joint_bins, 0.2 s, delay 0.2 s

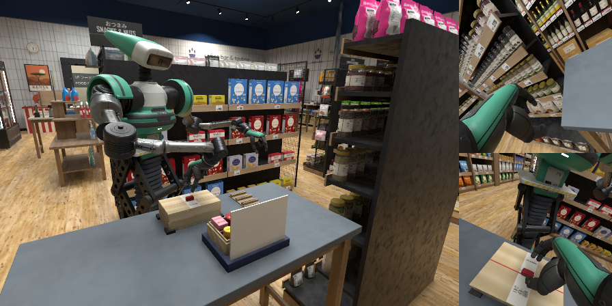R joints 64 32 -79 85 -76 104 92, 341 -120 138, -18 -26 -95, -86 51 2, 39, tips 15 21 124, 24 74 125, 6 75 125, -10 41 60, -21 39 55. L joints -25 46 25 119 46 -44 6, 445 415 186, 35 0 -94, -94 2 -35, 27, tips 15 -18 125, 15 -76 126, 6 -43 74, -10 -40 66, -21 -39 59. Torso joints 391. Base. Camera 892 -828 518, -45 85 -26, 88 47 1

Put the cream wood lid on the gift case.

129 145 130 158 136 125 144 159 128 128 128 128 128 128 128 128 128 128 128 129 128 128 129 128 128 128 128 128 128 128 72 128 128 128 128 128 128 128 128 128 128 128 128 128 128 128 128 128 128 128
